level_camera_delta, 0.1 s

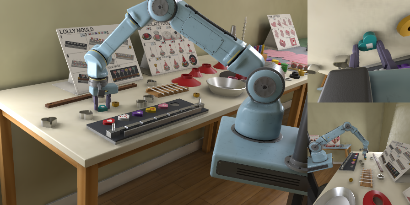R -183 504 1300, 0 100 0, 88 0 48, 38. Base. Camera 1303, 2 34 94, 100 -7 0

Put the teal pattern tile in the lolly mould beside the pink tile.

R501486501500500500492 B500500500
